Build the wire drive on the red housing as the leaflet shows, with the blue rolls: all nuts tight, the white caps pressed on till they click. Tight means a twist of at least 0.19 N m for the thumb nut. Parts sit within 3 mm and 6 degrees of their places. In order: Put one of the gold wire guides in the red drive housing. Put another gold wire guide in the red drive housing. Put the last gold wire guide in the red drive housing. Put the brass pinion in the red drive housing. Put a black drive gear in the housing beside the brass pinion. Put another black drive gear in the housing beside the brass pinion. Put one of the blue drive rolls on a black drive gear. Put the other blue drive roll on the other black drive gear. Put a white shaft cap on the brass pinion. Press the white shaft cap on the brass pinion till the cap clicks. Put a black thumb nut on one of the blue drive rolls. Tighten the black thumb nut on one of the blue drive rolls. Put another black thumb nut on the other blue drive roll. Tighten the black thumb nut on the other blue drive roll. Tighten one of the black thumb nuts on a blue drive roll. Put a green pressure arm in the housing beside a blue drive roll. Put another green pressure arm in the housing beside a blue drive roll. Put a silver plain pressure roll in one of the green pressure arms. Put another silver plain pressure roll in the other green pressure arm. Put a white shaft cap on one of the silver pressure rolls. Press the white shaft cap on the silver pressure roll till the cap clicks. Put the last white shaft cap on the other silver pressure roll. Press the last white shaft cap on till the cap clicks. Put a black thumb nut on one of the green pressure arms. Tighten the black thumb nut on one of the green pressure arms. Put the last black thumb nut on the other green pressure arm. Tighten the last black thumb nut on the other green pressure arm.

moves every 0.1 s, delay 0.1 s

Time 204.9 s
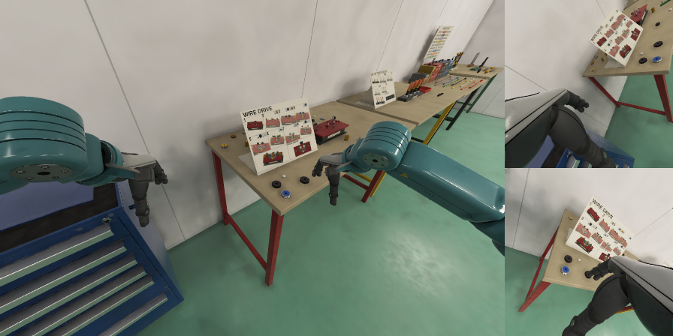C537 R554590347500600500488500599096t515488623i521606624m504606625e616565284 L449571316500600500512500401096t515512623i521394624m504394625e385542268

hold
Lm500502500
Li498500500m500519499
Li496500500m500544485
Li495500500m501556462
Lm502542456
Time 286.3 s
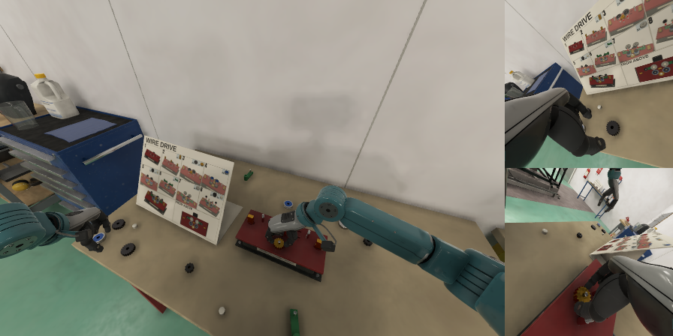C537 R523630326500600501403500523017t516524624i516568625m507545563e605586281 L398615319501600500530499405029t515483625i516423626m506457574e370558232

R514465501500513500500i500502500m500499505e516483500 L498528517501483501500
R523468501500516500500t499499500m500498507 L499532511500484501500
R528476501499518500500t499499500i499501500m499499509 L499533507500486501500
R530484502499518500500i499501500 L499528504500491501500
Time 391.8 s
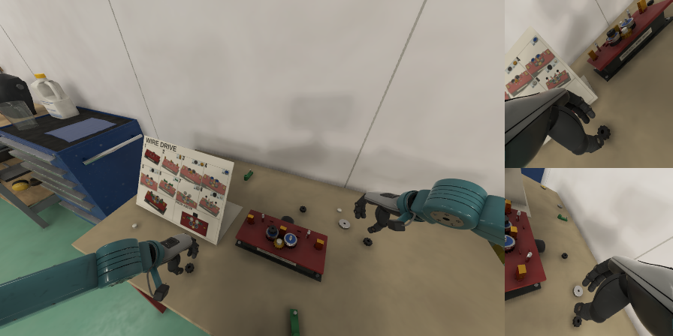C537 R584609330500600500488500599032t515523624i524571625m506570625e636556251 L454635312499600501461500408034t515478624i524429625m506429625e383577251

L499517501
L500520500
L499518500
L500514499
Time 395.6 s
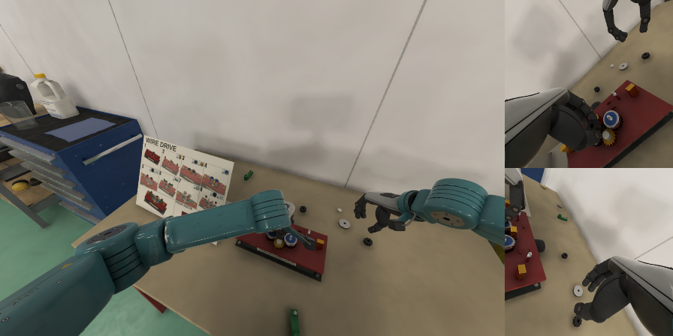C537 R584609330500600500488500599032t515523624i524571625m506570625e636556251 L526616326500600499461499408017t516469624i524437625m506438625e445578289

L509510502e506494502
L502510501e499497501
L499506500500500499500e497496502
Le497494503
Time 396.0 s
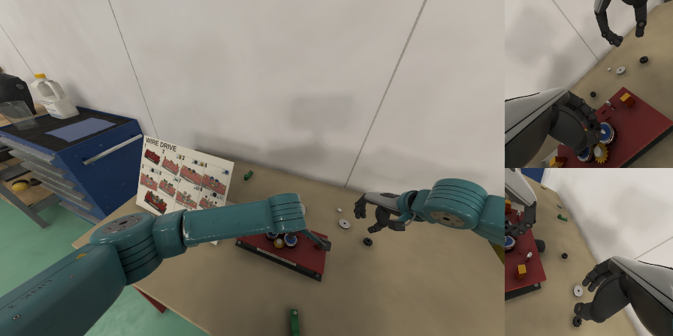C537 R584609330500600500488500599032t515523624i524571625m506570625e636556251 L532619327500600500461500408017t516469624i524437625m506438625e450574290

L500500500
Le499494502
hold
hold
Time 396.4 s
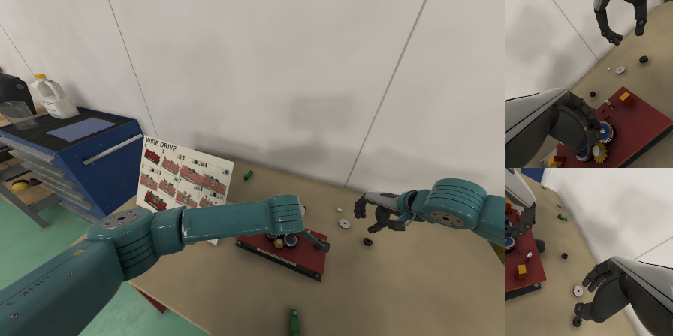C537 R584609330500600500488500599032t515523624i524571625m506570625e636556251 L532619327501600499461500408017t516469624i524437625m506438625e449572291

hold
L500502500
L501503500501500501500
L501503500
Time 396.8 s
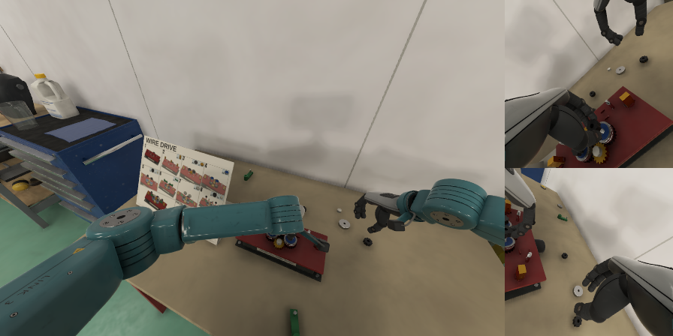C537 R584609330500600500488500599032t515523624i524571625m506570625e636556251 L532620327501600500461500408017t516469624i524437625m506438625e449571291

L501503500
L500504500
L500505500
L500506500
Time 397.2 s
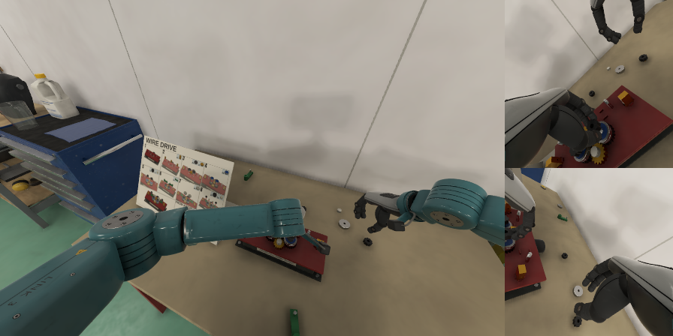C537 R584609330500600500488500599032t515523624i524571625m506570625e636556251 L532621327500600500461500408017t516469624i524437625m506438625e450572291

L500507500
hold
hold
hold
L500501500500522500500
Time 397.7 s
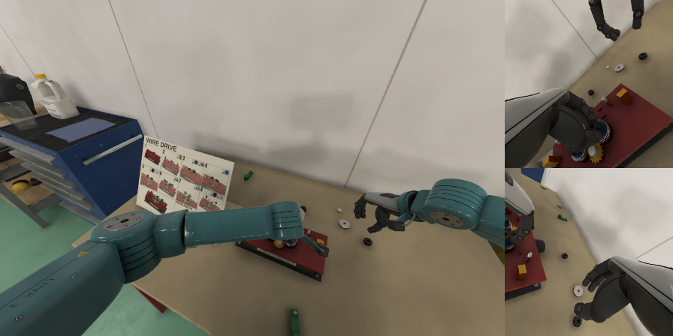C537 R584609330500600500488500599032t515523624i524571625m506570625e636556251 L532623328500600500461500408017t516470624i524437625m506438625e450573291

L500502500500543500500
L500502499499549500500
L500502499499546500500e489481508
L500501499500543500500
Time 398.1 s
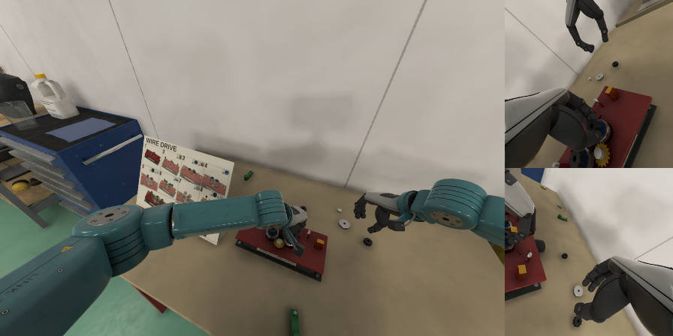C537 R584609330500600500488500599032t515523624i524571625m506570625e636556251 L532623328500600500424500435017t516470624i524437625m506438625e444570292

L500501500500541500500
L500502500499541500500
L500501500499543500500e527501497
L500501500500545500500t500476491
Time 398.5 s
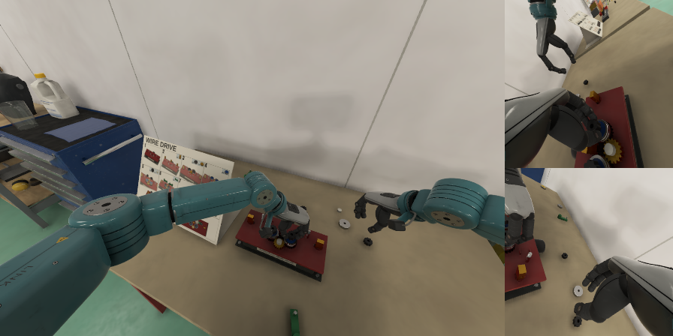C537 R584609330500600500488500599032t515523624i524571625m506570625e636555251 L532623328499600501401499489017t516470624i524437625m506438625e446566294

L500501499500539500500
L500501499499522499500
L500501499500508500500
hold
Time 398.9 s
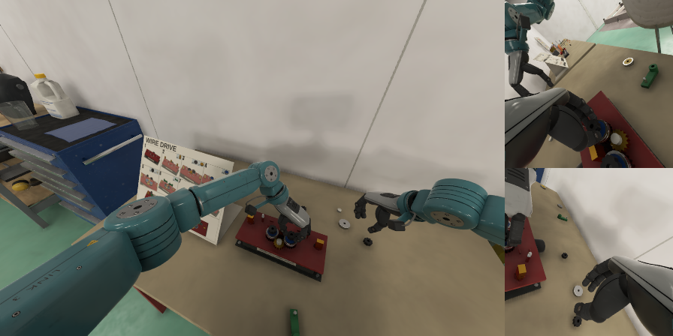C537 R584609330500600500488500599032t515523624i524571625m506570625e636556251 L532623328501600500407500538017t515470624i524438625m506438625e460565292

hold
L500500499t502479493i498511497m500511496
Lt501491498i499504499m500505499
Lt500501500i500499500m500499500
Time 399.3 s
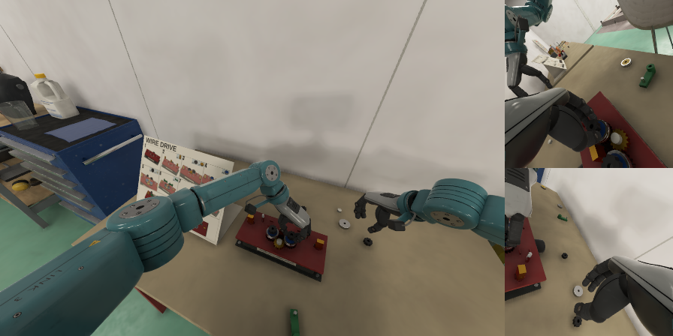C537 R584609330500600500488500599032t515523624i524571625m506570625e636556251 L532623328500600501408500539017t515470624i524438625m506438625e460565292

Li500499500
L500499500t500501500i500498500m500498500
L500498500499500500500t500501500i500498500m500498500
L501496500t500504500i500495500m500495500
L501495501500497500500t501510500i500490500m500488499
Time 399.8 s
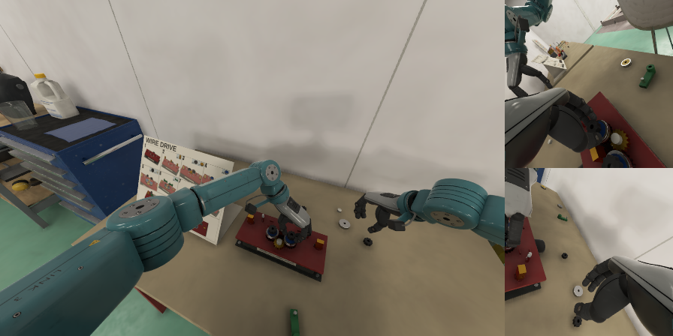C537 R584609330500600500488500599032t515523624i524571625m506570625e636556251 L532623327500600500408500539023t514473624i524435625m506435626e460565292

L500497502500482501500t501514500i500486500m500485500
L499499501500466501500t500515500i500485500m500485500e460499507
L499500499500459500500t500510500
L500499498500459499500
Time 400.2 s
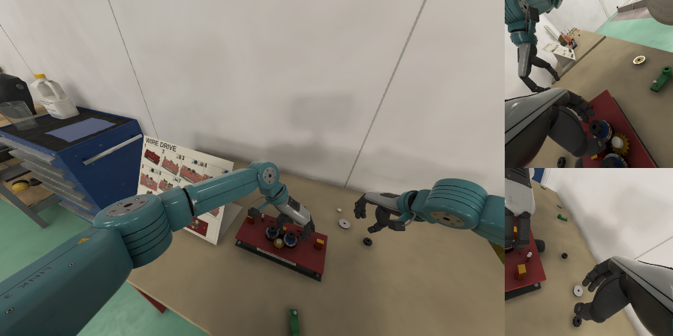C537 R584609330500600500488500599032t515523624i524571625m506570625e636556251 L532621328499600500401498516050t515486624i524421626m506420626e452565293

L501500499500459499500e479502501
L501500499500458499500e488518495
L500500500500456499500
L500499501500452500500
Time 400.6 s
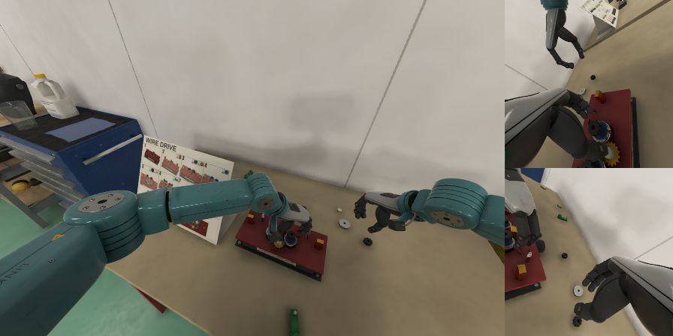C537 R584609330500600500488500599032t515523624i524571625m506570625e636555251 L532621327499600500409499458060t515491624i524416626m506416626e443566294

L501500501500451500500
L503502506501465500500
L505504511501484500500
L505504512
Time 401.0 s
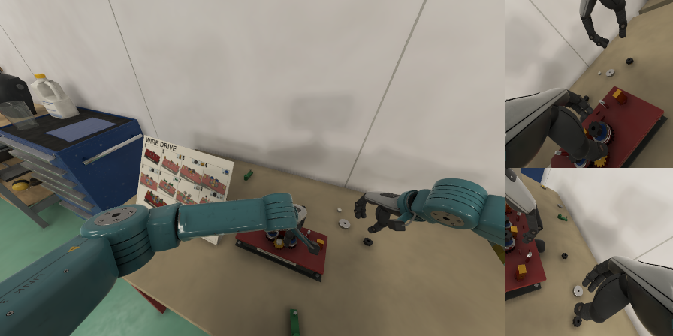C537 R584609330500600500488500599032t515523624i524571625m506570625e636555251 L533621328500600500450500414060t515491624i524416626m506416626e448571292

L505502509
L503501505
L501500502
hold
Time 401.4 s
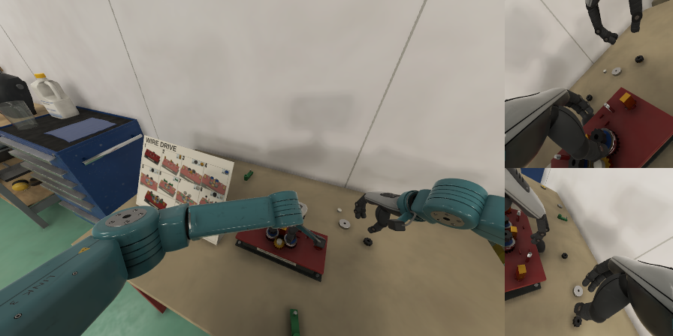C537 R584609330500600500488500599032t515523624i524571625m506570625e636555251 L535623332500600500453500412061t515492624i524416626m506416626e452571291

Lt500498500
hold
L500500503t500497500
L498500508
L496500513t500496500
L497500515t499494500
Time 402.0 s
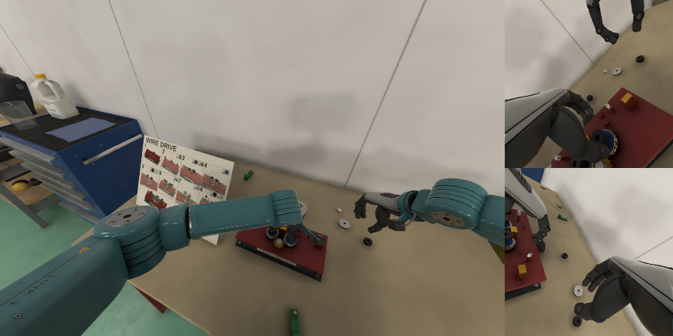C537 R584609330500600500488500599032t515523624i524571625m506570625e636555251 L534623333500600500453500412063t516495624i524416626m506416626e452570292

L501500514t499491500
L507500511t501489500
L511500507t503489500
L514500502t505490500
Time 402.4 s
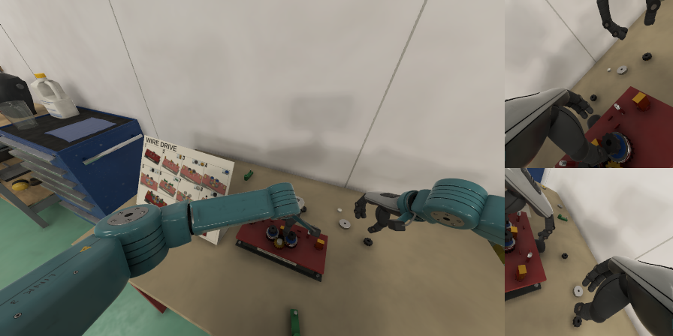C537 R584609330500600500488500599032t515523624i524571625m506570625e636555251 L534623338500600500453500412063t511494624i524416626m506416626e454570292

L515500497
L513500492t507497501
L510501489t507502501
L504501487t505505501
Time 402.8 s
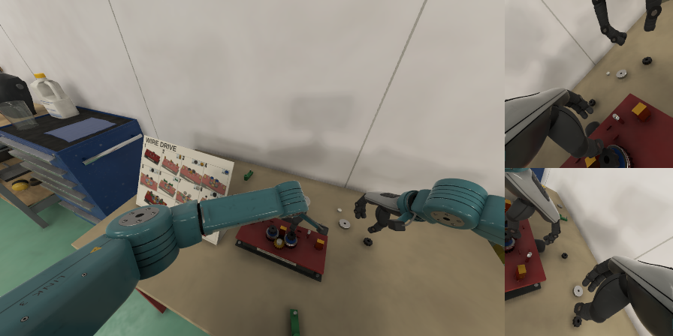C537 R584609330500600500488500599032t515523624i524571625m506570625e636555251 L539622338500600500453500412051t514482624i524416626m506416626e458569291

L499501487t503507501
L494501490t500509500
L490501493t497509500
L488500498t496507500
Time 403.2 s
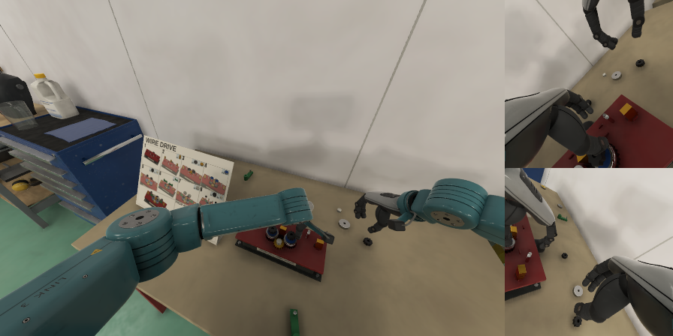C537 R584609330500600500488500599032t515523624i524571625m506570625e636555251 L539623334500600500453500412055t521486625i524416626m506416626e457571291

L487500502t494507500
L487500507t492505500
L490501511t491501499
L494500514t491497499
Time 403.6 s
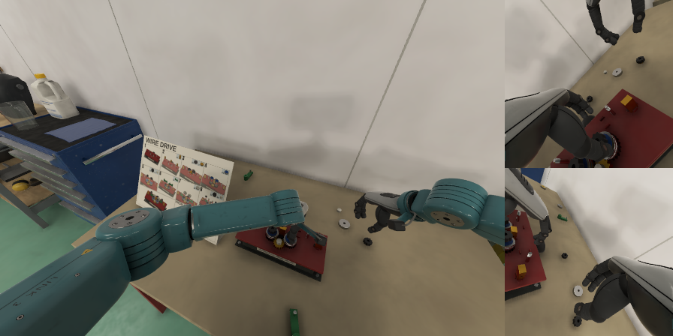C537 R584609330500600500488500599032t515523624i524571625m506570625e636555251 L535623333500600500453500412065t521496625i524416626m506416626e453571291

L500500514t493494499
L506499511t496492500
L510499508t499492500
L513499503t502493501
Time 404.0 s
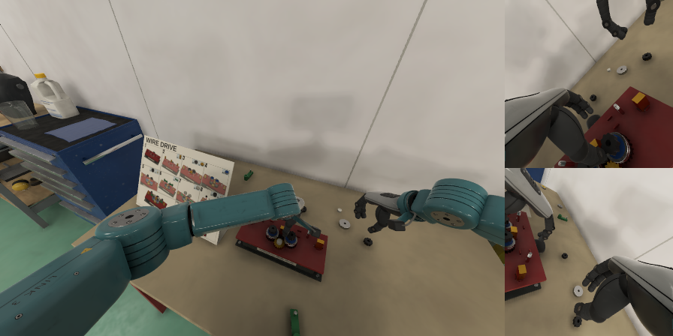C537 R584609330500600500488500599032t515523624i524571625m506570625e636555251 L534623338500600500453500412064t509495623i524416626m506416626e454570291

L514499498t505493501
L513500493t508494501
L511500489t511497501
L507500485t513501501
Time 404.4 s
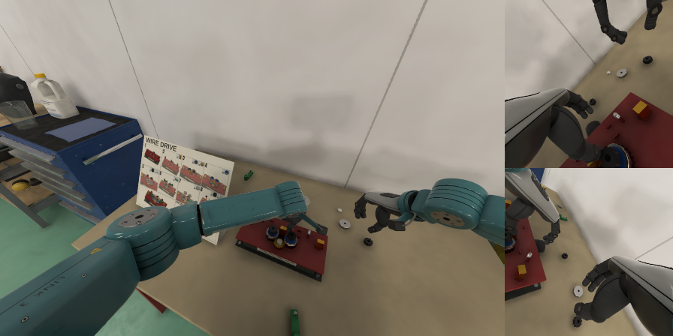C537 R584609330500600500488500599032t515523624i524571625m506570625e636555251 L538623339500600500453500412055t505486623i524416626m506416626e458570290

L502501485t512507501e496500501
L494502488t508511501
L489501492t503512501
L487501497t499510500
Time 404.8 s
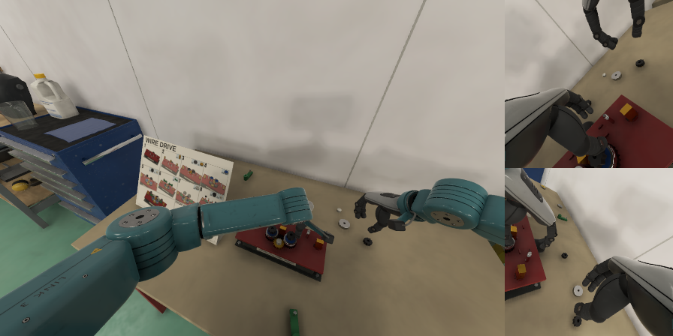C537 R584609330500600500488500599032t515523624i524571625m506570625e636555251 L539622334500600500453500412053t521484624i524416626m506416626e457570291

L488500502t496508500
L488500507t494505500
L491500511t493502500
L495500513t492498500
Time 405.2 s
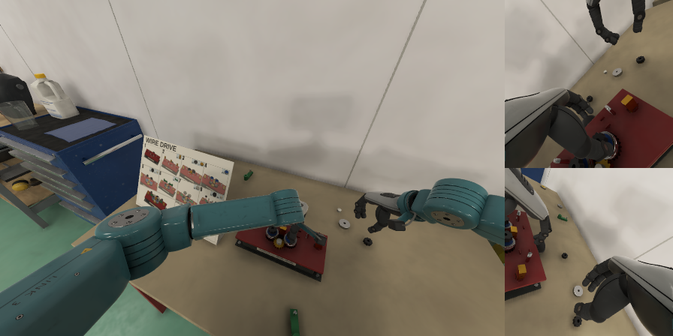C537 R584609330500600500488500599032t515523624i524571625m506570625e636555251 L535623333500600500453500412065t523496624i524416626m506416626e452571291

L500500514t491494500
L505499512t492490500
L510499509t496488500
L513499503t500487500
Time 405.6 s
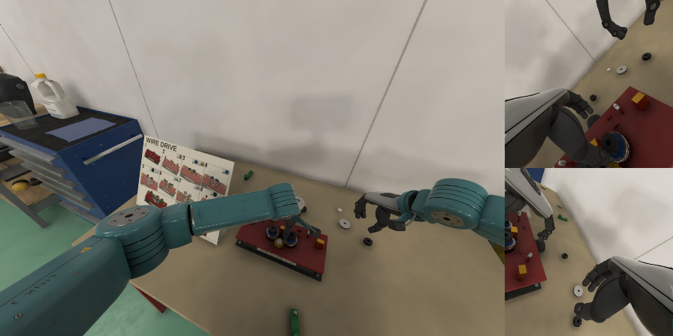C537 R584609330500600500488500599032t515523624i524571625m506570625e636555251 L534623338500600500453499412069t511500624i524416626m506416626e454570291

L514499498t504489501
L514499493t508492501
L512500489t510496501
L508500486t513500501
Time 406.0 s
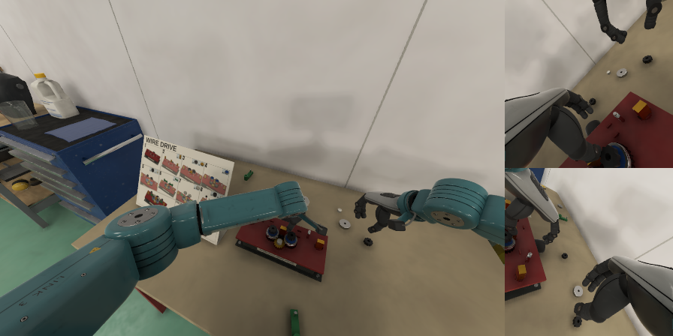C537 R584609330500600500488500599032t515523624i524571625m506570625e636555251 L538623339499600500453500412054t505485623i524416626m506416626e458570291

L502500485t512506501
L495501488t508510501
L490501492t503513501
L488501497t499513501
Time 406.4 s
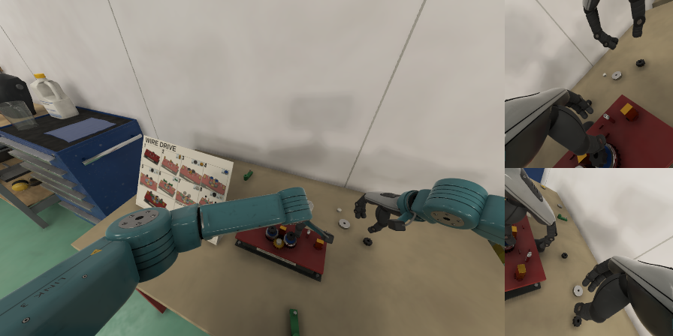C537 R584609330500600500488500599032t515523624i524571625m506570625e636555251 L539622334500600500453500412049t521481624i524416626m506416626e457571291

L488501500t495513500
Lt494510500
Lt492506499
Lt492501499
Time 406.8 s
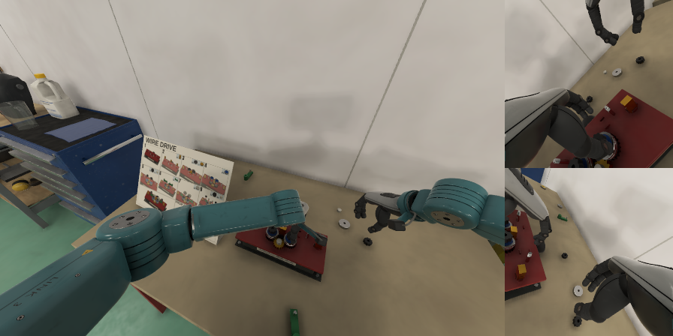C537 R584609330500600500488500599032t515523624i524571625m506570625e636555251 L536622333500600500453500412064t522495624i524416626m506416626e453571291

Lt493498500
Lt495496500
L497500504t496495500e498496502
L494500508t497494500
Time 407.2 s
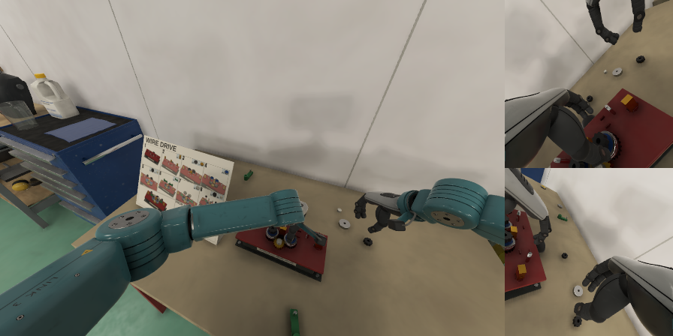C537 R584609330500600500488500599032t515523624i524571625m506570625e636555251 L535623333500600500453500412066t515497624i524416626m506416626e453571291

L494500512t497493500
L498500513t497491500
L504500512t499490500
L508499509t501490501
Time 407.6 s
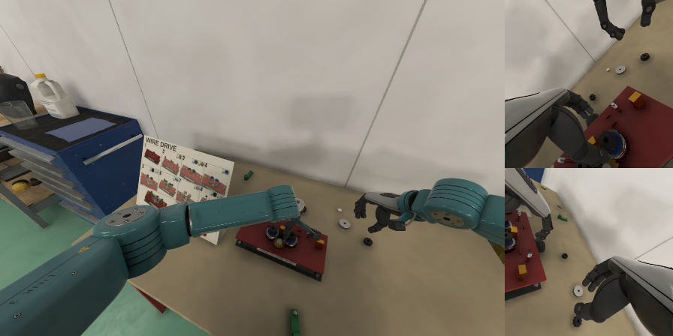C537 R584609330500600500488500599032t515523624i524571625m506570625e636555251 L533623337500600500453500412065t511496624i524416626m506416626e452570292

L511499504t504493501
L513500500t505496501
L513500495t506499500
L512500490t507501500
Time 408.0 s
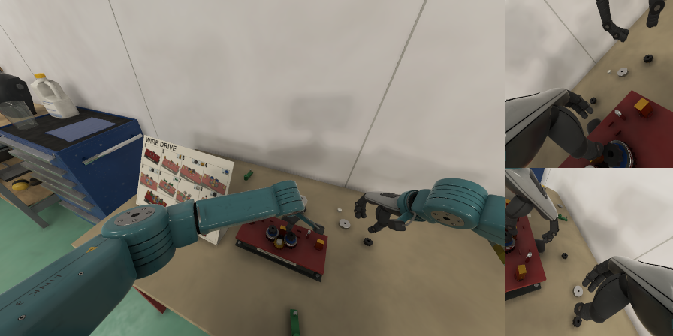C537 R584609330500600500488500599032t515523624i524571625m506570625e636555251 L537623339499600500453500412055t509486624i524416626m506416626e457569291

L508500487t508505500
L502501486t506508501
L496501488t504510501
L491501490t501512501
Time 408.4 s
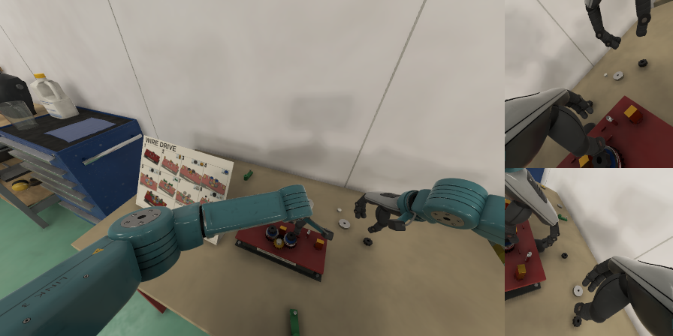C537 R584609330500600500488500599032t515523624i524571625m506570625e636555251 L540622335500600500453500412050t518481624i524416626m506416626e458570290

L488501495t498510500
L487501499t496509499
L490501502t494506499
L494500502t492503499
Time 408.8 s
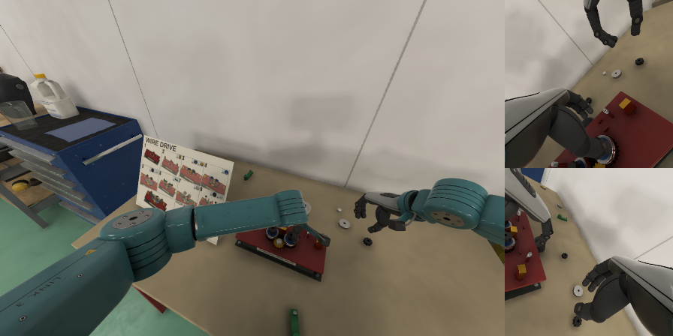C537 R584609330500600500488500599032t515523624i524571625m506570625e636555251 L537622333500600500453500412062t522493625i524416626m506416626e454571291

Lt492500500
Lt493497500
Lt496495500
Lt497494500
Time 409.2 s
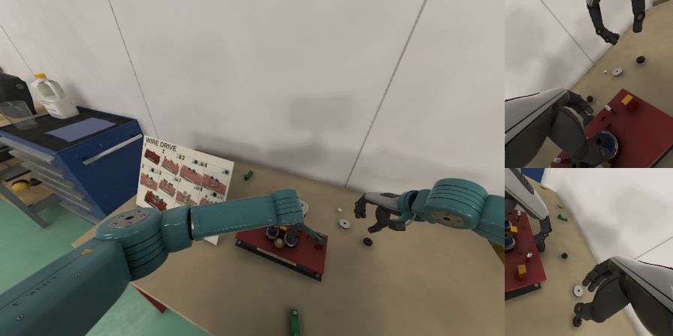C537 R584609330500600500488500599032t515523624i524571625m506570625e636555251 L535622333500600500453500412066t514497624i524416626m506416626e453571291

Lt498493500
L497501504t498492500
L494501508t498491500
L494500512t499490500
L498500514t499489500e502494502
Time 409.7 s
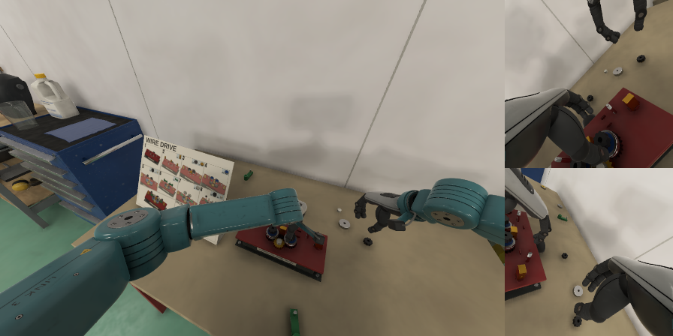C537 R584609330500600500488500599032t515523624i524571625m506570625e636555251 L534623334500600500453500412065t513496624i524416626m506416626e452571291

L504500512t501489501
L509499508t503491501
L512500504
L513500500t505498500
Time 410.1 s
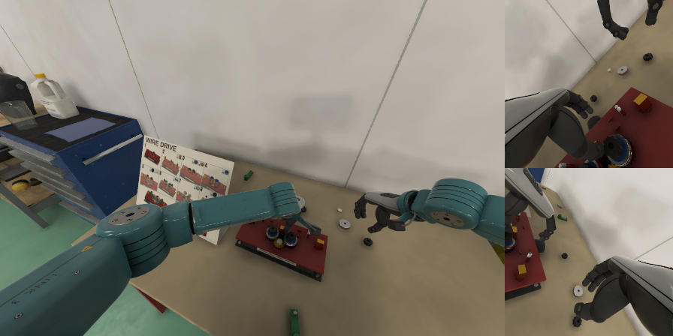C537 R584609330500600500488500599032t515523624i524571625m506570625e636555251 L535623339500600500453500412055t511486624i524416626m506416626e454569291

L512500495t505501500
L511500491t505503500
L506500489t504506500
L502501488t503508500
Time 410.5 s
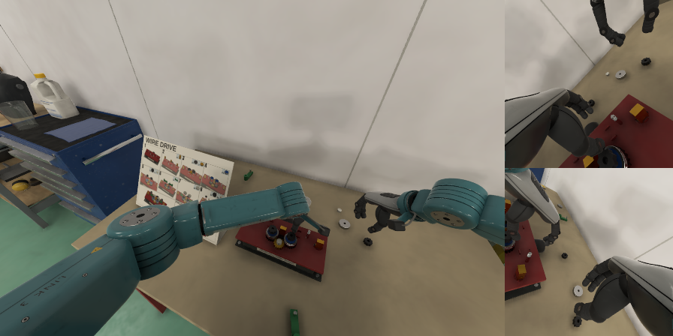C537 R584609330500600500488500599032t515523624i524571625m506570625e636555251 L539622338500600500453500412051t515482624i524416626m506416626e459569291

L496501488t502510500
L492501489t500513501
L492500494t497512500
Lt495510500
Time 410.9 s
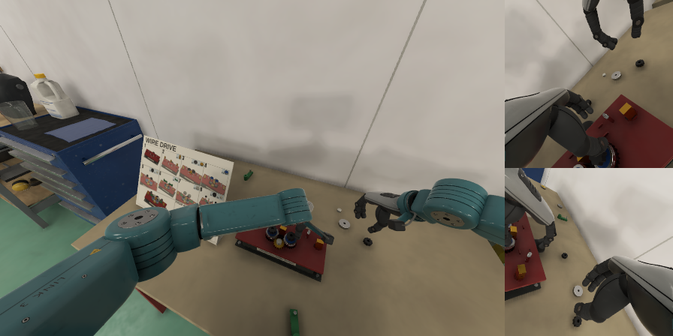C537 R584609330500600500488500599032t515523624i524571625m506570625e636555251 L539622333500600500453500412055t521486624i524416626m506416626e456571291

Lt494506499
hold
Lt495500500
Lt496498500
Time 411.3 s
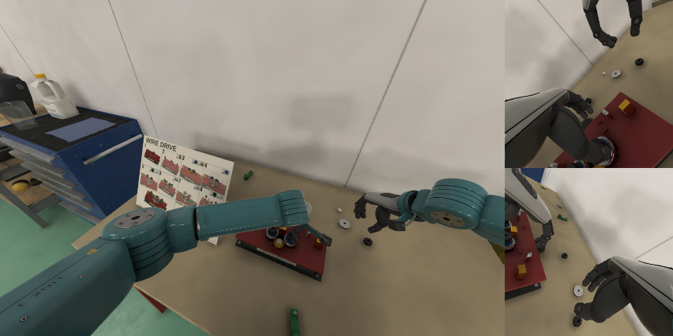C537 R584609330500600500488500599032t515523624i524571625m506570625e636555251 L538623333500600500453500412066t517497624i524416626m506416626e456571291

L499500500t497500500i500502500m500502500
L498499496t499498500i500507500m500508500
L497498491i500512500m500512500
L494498489t500491500i500502499m500503499
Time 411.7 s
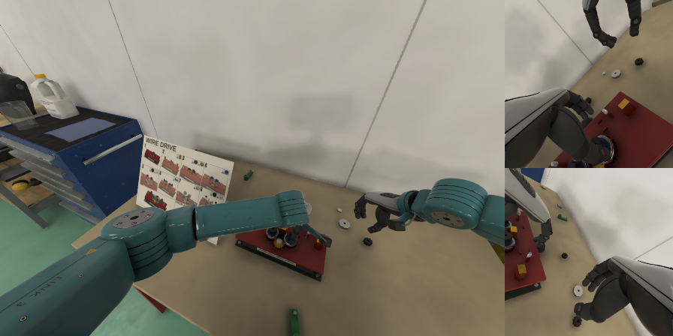C537 R584609330500600500488500599032t515523624i524571625m506570625e636555251 L537622332500600500453500412061t515496624i524420626m506420626e455571291

L491498491t501476499i499507499m500507498
L489499494t500498500i500501500m500502500
L489499495500499500500t500499500i500504500m500504500
L492500497500492500500t500499500e496500500
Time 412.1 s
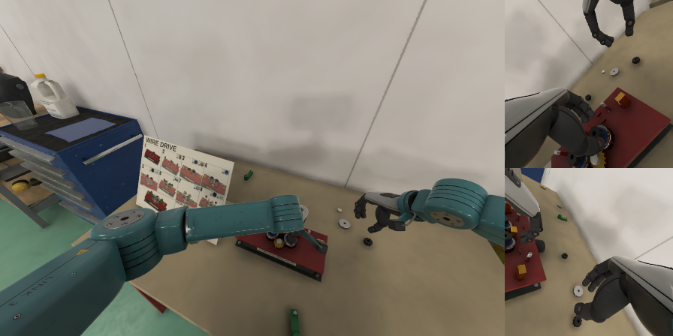C537 R584609330500600500488500599032t515523624i524571625m506570625e636555251 L534622328500600500453500412042t515484624i524427625m506427625e451572291

L496500498500484500500t500495500i500502500m500501500e508500499
L500500499500486500500t500495500
L501501500500493500500t500495500
Lt501488498i499505499m500505499
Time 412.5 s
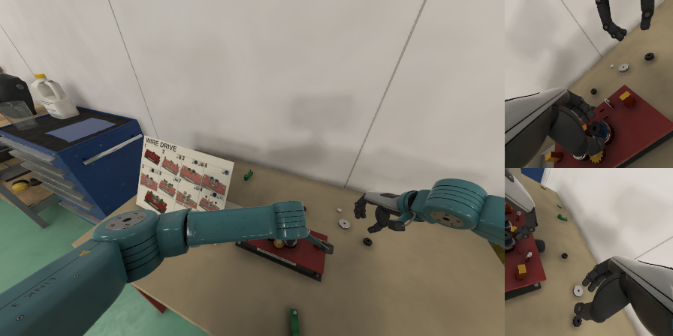C537 R584609330500600500488500599032t515523624i524571625m506570625e636556251 L532622328500600500468500405038t515481624i524429625m506428625e451572291

L500502500t500499500i500500501m500500501
L500505500t500497500i500501500m500501500
L500507500t499503501i500498501m500498501
L500505500i500499500m500499500
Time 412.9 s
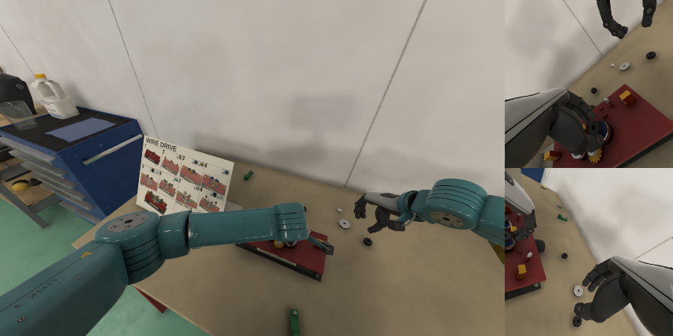C537 R584609330500600500488500599032t515523624i524571625m506570625e636556251 L532623328500600500469500405031t516476624i524430625m506430625e452573290

hold
hold
L500501500t500498500i500502500m500502500
L500502500t500495500i500505500m500505500
Li500505500
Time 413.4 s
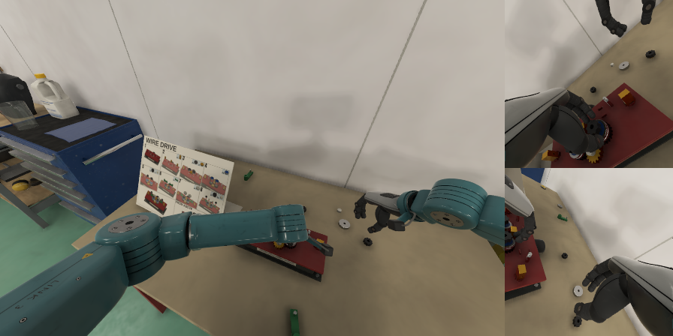C537 R584609330500600500488500599032t515523624i524571625m506570625e636556251 L532624328500600500469500405033t515477624i524429626m506429625e452574290

Lt500496500i500506500m500505500
Lt500496500i500506500m500505500
L500500500500503500500t500501500i500506500m500505500
L500500500499518500500i500501500m500505500
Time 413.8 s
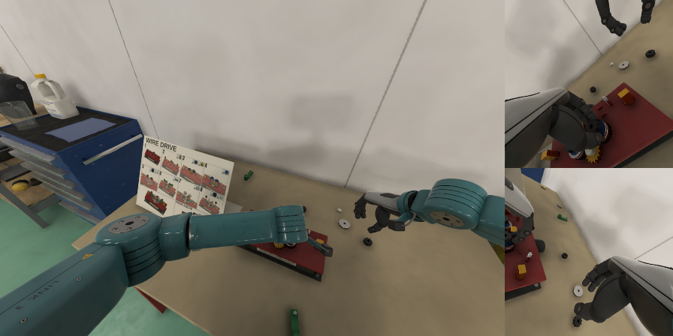C537 R584609330500600500488500599032t515523624i524571625m506570625e636556251 L532625328500600500469500405022t515473625i524436626m506435625e452574290

L500501500499534501500t500492498i500504498m500503498
L500501499500543500500t502478493i498511496m500509495e478487507
L500501499500545500500t503466486i497517493m499514492
L500500499499545500500t504464485i497519493m499516492
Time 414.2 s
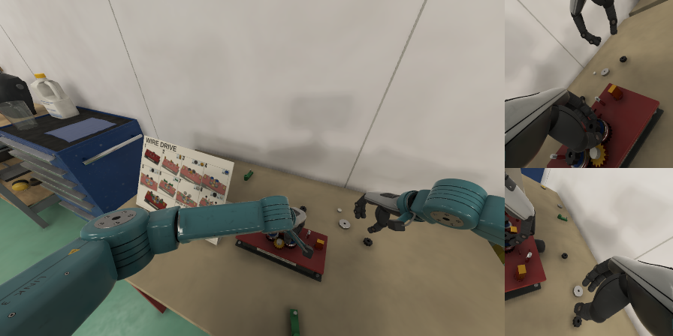C537 R584609330500600500488500599032t515523624i524571625m506570625e636556251 L532625328499600500434499425019t515471624i524438625m506438625e446571292

L500499500499542499500t504466485
L500499500500527499500e502493503
L500499500500511499500
hold
